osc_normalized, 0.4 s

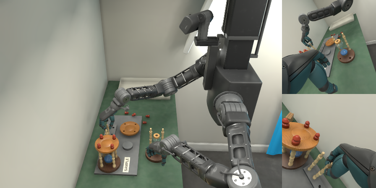R 644 -22 160, 1 0 -100, 92 39 1, 9, tips 15 35 124, 24 59 125, 6 58 125, -10 40 63. L 347 218 176, 0 -1 -100, -57 82 -1, 66, tips 15 -7 124, 21 -87 126, 4 -88 125, -12 -88 122. Base. Camera 373 1136 1184, 5 -83 -56, -100 -5 -1

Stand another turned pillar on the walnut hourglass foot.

[-0.241, 0.020, 0.203, 0.002, -0.003, 0.041, 1.00, -0.004, -0.002, 0.008, -0.002, -0.011, -0.001, 0.001, -0.011, 0.000, 0.000, 0.000, -0.025, 0.000, 0.000, 0.000, 0.000, 0.000, 0.000, -0.38, 0.000, 0.000, 0.000, 0.000, 0.000, 0.000, 0.000, 0.000, 0.000, 0.000, 0.000, 0.000, 0.000, 0.000, 0.000]
